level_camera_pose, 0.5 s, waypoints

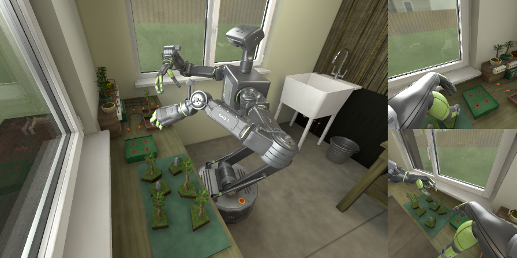R -114 366 894, 41 80 -43, -73 0 -69, 96, tips 15 -12 123, 21 106 124, 4 106 125, -13 107 122, -28 104 102. L -123 413 631, -30 84 45, 93 16 32, 27, tips 15 -26 124, 23 -67 125, 6 -68 125, -10 -40 66, -21 -39 60. Base. Camera 707, 2 58 82, 100 -3 0
R471591474541580457427500431096t500500500i500500500m500500500r500500500l500500500 L469603408470584545593516532027t500500500i500500500m500500500r500500500l500500500 B500500500

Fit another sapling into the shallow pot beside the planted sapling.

R472591472541580457428500431096 L470603406470584546593516532027l501500499 B469614594
